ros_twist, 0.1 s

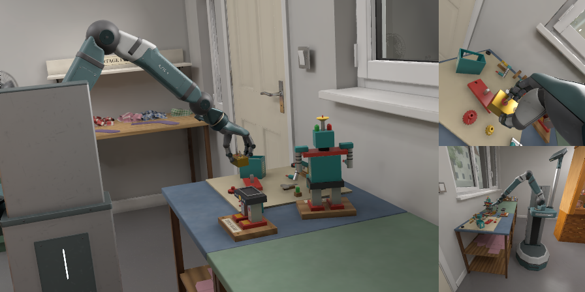R 143 -582 144, 6 -5 -100, 4 -100 5, 34, tips 15 21 124, 24 70 125, 7 70 125. Base. Camera -1421 -77 557, 94 -26 -22, -29 -95 -8

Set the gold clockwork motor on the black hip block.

twist: {linear: {x: -0.066, y: 0.172, z: 0.086}, angular: {x: -0.05, y: 0.01, z: -0.05}}
gripper: {position: 0.019}
thumb: {thumb_x: 0.000, thumb_y: 0.000, thumb_z: 0.000}
index: {index_x: 0.000, index_y: 0.000, index_z: 0.000}
middle: {middle_x: 0.000, middle_y: 0.000, middle_z: 0.000}
cmd_vel: {linear: {x: 0.000, y: 0.000}, angular: {z: 0.00}}
